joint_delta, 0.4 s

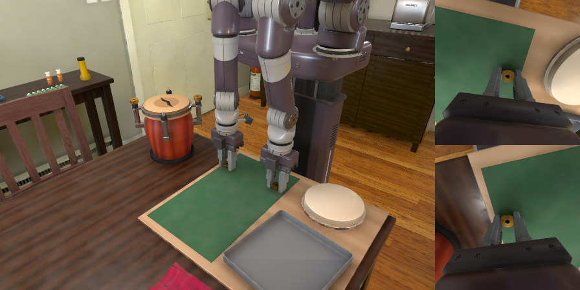R joints -38 60 30 90 1 -1 31, 322 15 26, 1 0 -100, -12 99 0, 27. L joints 2 53 43 101 0 -17 5, 294 196 27, -1 0 -100, -12 99 0, 28. Torso joints 813. Base. Camera 893 633 597, -56 -65 -51, -75 66 -3

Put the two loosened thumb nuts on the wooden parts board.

R500503500498498500502520 L499501500499498501503523 B500500500
